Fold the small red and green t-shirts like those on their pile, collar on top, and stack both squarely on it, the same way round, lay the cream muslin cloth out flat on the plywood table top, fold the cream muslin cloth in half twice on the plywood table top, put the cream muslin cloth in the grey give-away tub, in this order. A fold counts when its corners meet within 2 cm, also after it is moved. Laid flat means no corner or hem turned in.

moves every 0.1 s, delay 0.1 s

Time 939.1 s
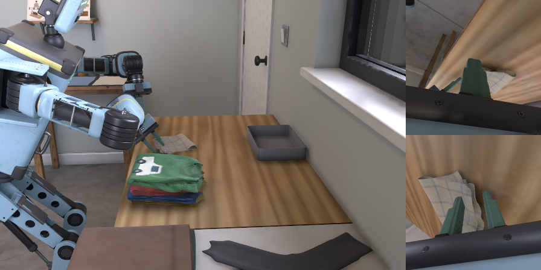C522 R460651594552582523425557468030e443599505 L436633640517591463591500542000e390598727

R509500502
R508500503500500500495
R506501503
R504501502500500500493
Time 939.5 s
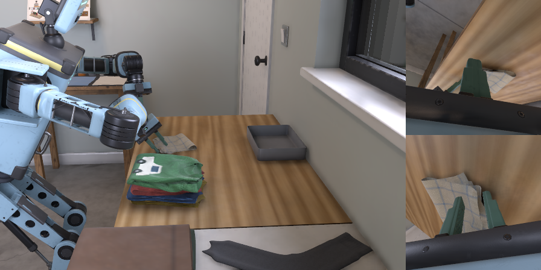C522 R463651594552582523425557468025e443598506 L436633640517591463591500542000e390598727

R503501502
R503500502500500500493
R502500502
R502500502
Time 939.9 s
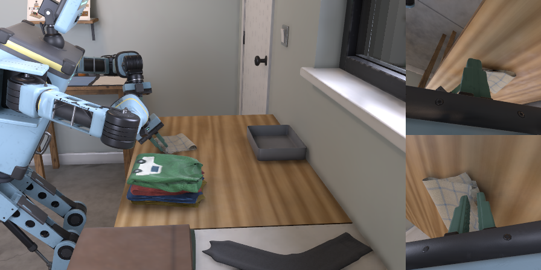C522 R464651595552582523425557468012e443599506 L436633640517591463591500542000e390598727

hold
hold
R500500500500500500496
hold
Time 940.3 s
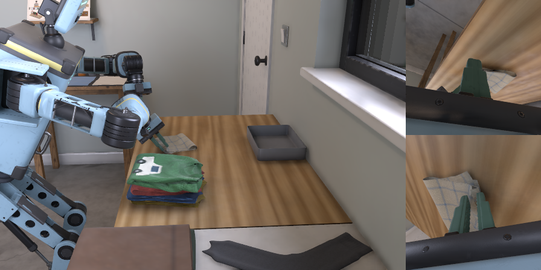C522 R465651596552582523425557467007e443599507 L436633640517591463591500542000e390598727

R500501500
hold
hold
hold
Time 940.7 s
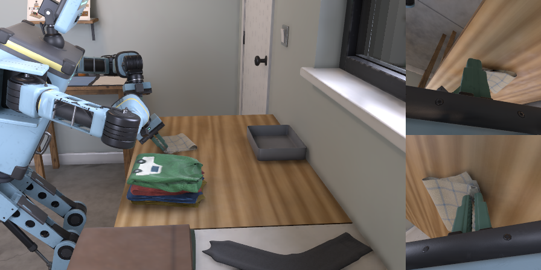C522 R465652596552582523425557467006e443599507 L436633640517591463591500542000e390598727

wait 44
R500500500500500500495
hold
R500501500
hold
hold
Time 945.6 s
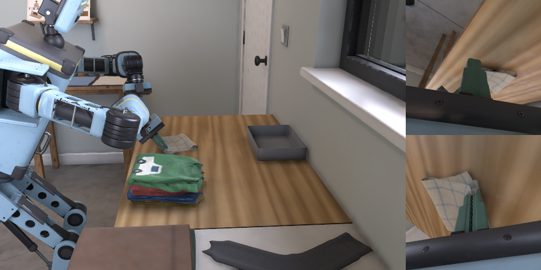C522 R465652596552582523425557467002e443599507 L436633640517591463591500542000e390598727

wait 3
R501497500
R502495500
R502493501
R503492501
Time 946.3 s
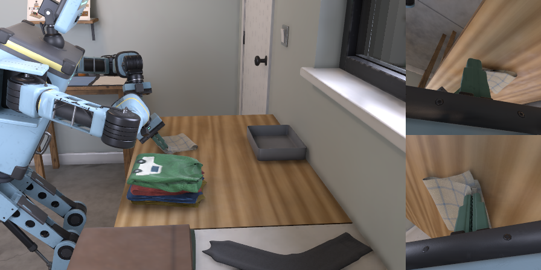C522 R465650596552582523425557467002e444598507 L436633640517591463591500542000e390598727

R504491501e502492501
R505491501e502491501
R505492501
R506492502
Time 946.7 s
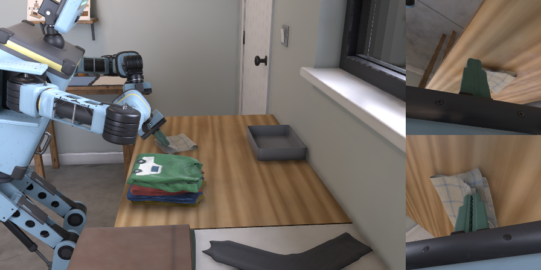C522 R467647596552582523425557468002e444595507 L436633640517591463591500542000e390598727

R506492502
R506492502
R507493501
R507494501
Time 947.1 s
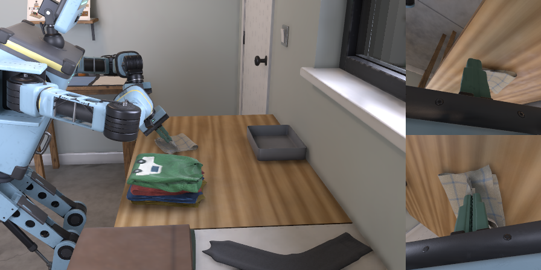C522 R470643597552582523425557468002e445593508 L436633640517591463591500542000e390598727

R506495501
R505496501
R503497501
hold
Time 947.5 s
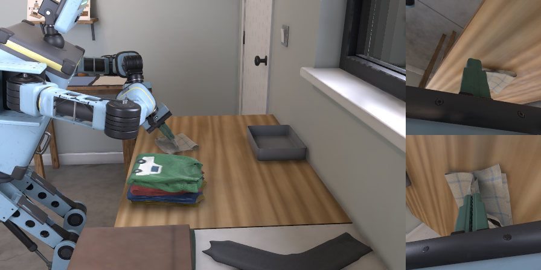C522 R472641597552582523425557468002e445592508 L436633640517591463591500542000e390598727

R500500500
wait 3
R501501498
R502502496
R502503494
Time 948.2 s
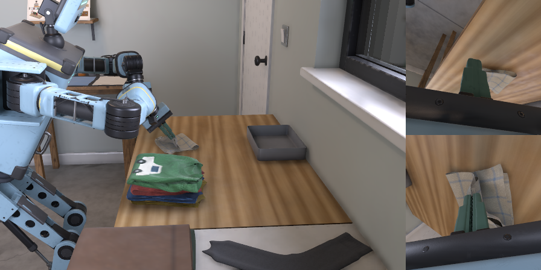C522 R472641597552582523425557468002e445592507 L436633641517591463591500542000e390598727

R502503494
R501503495
R500504496500500499500
R499505496
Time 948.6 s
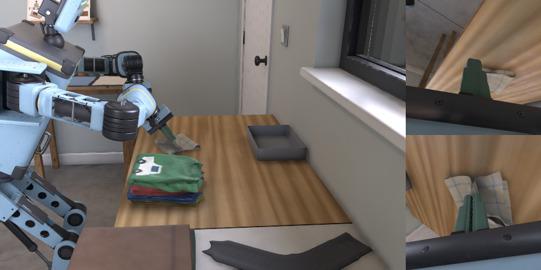C522 R473643595552582523425557468002e444593505 L436633640517591463591500542000e390598727

R498505496
R496506497
R495507497500500499500
R495507497
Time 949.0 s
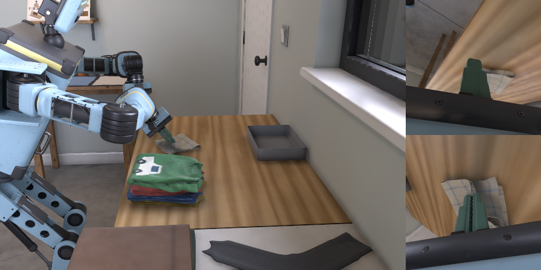C522 R472645593553581523425558468002e443594503 L436633640517591463591500542000e390598727

R495507497
R496506497501500499500
R496506498
R497506498
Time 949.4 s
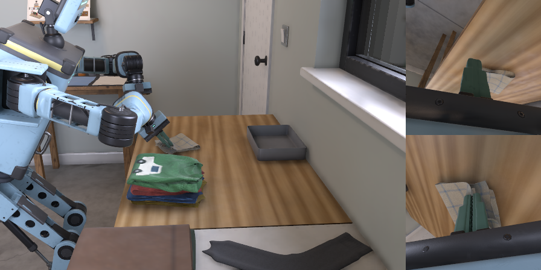C522 R470648592555580524426560468002e442596502 L436633640517591463591500542000e390598727

R497505498
R497504499500500499500
R497504499
hold
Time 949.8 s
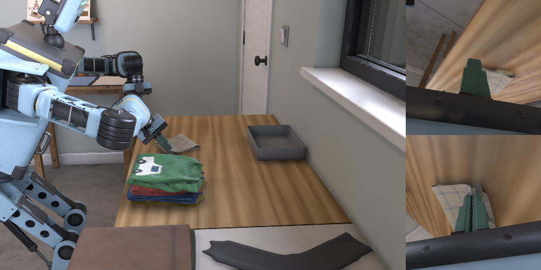C522 R468650591555580524427560468002e441598502 L436633640517591463591500542000e390598727

hold
hold
R501498501
R502496501
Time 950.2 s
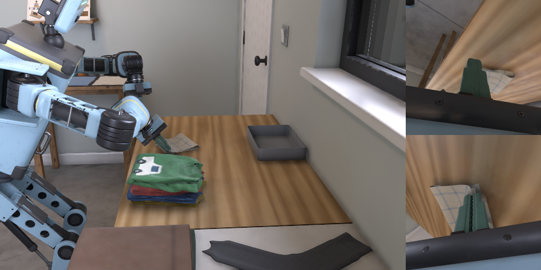C522 R468650591555580524427560468002e441598502 L436633640517591463591500542000e390598727

R503494502
R503494502
R503494503e503493503
R503493504
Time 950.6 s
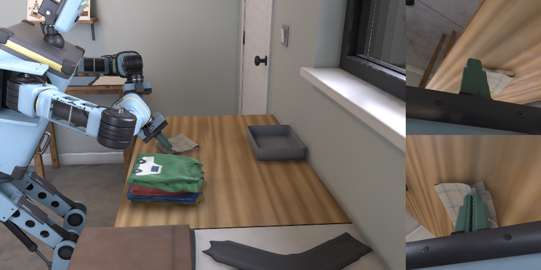C522 R470648592555580524427560468002e442596502 L436633640517591463591500542000e390598727

R503493504
R503493504
R502493506
R501492508
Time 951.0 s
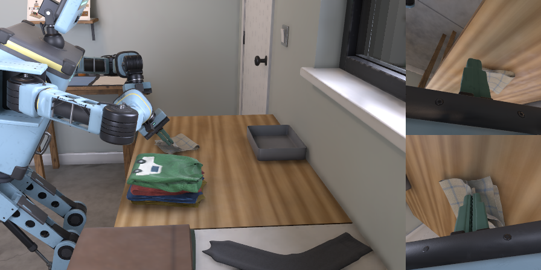C522 R471644594555580524427560468002e443594504 L436633640517591463591500542000e390598727

R501493508
R501494507
R500498504
R499502501
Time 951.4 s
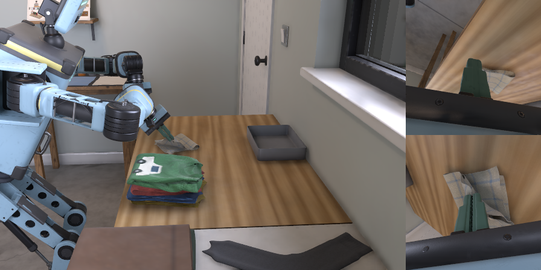C522 R471642597555580524427560468002e445593507 L436633640517591463591500542000e390598727

R498506498
R496508497
R495509496
R495509496
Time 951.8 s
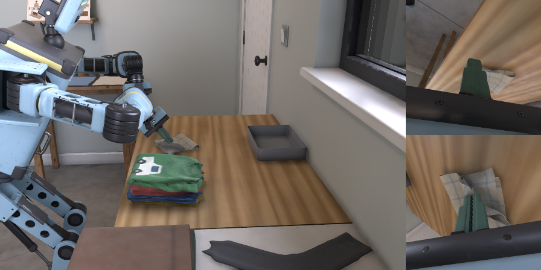C522 R469645596555580524427560468002e444595506 L436633640517591463591500542000e390598727

R496508497
R497508497
R497507497
R497506497
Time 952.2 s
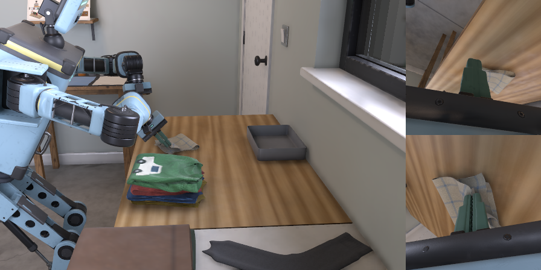C522 R468649595555580524427560468002e443597505 L436633640517591463591500542000e390598727

R498505497
R498504498
R499502499
hold
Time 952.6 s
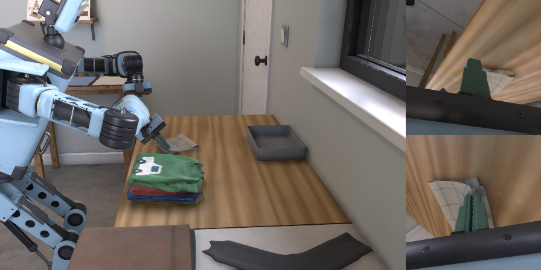C522 R467650594555580524427560468002e443598504 L436633640517591463591500542000e390598727

hold
R500500499500500500510
R501500498500500500513
R500499498
R499498499500500500507
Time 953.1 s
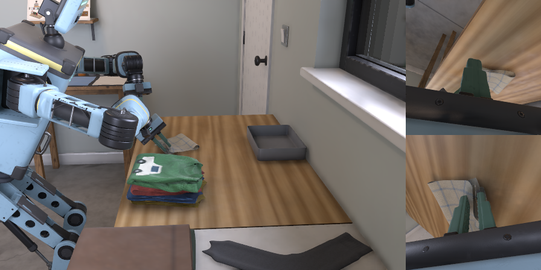C522 R467650593555580524427560468015e442598503 L436633640517591463591500542000e390598727

R497498498
R495498497500500500504
R493498496500500501500
R492499495499500502500
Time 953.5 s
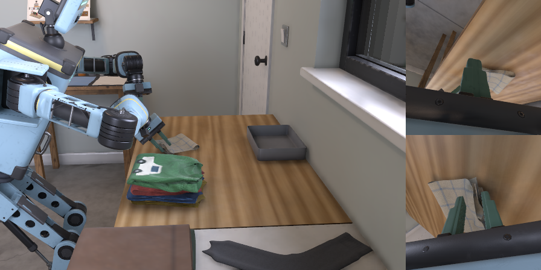C522 R466649592555580524427560468026e442598502 L436633640517591463591500542000e390598727

R489498494498500503500
R488496493498500504500
R488492493498500506500e501488497
R489489493497500508500e502485499
